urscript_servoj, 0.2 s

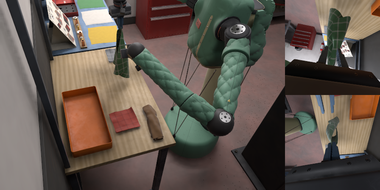R joints 112 33 -93 110 -70 92 -21, 668 -25 1277, 0 0 -100, 99 14 0, 2. L joints 71 55 -64 121 109 -58 -33, 657 86 1169, 0 -78 -62, 100 -2 2, 28. Torso joints 733. Base. Camera 966 1176 2011, -25 -65 -72, -95 31 5
servoj([1.9550, 0.5746, -1.6194, 1.9239, -1.2232, 1.6096, -0.3662]) # right
rq_move(251) # right
servoj([1.2324, 0.9539, -1.1161, 2.1167, 1.9110, -1.0143, -0.5679]) # left
rq_move(191) # left
set_torso([0.733])
set_base([0.000, 0.000, 0.0000])

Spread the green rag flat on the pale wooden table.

rq_move(255) # right
set_base([0.000, 0.000, 0.0003])
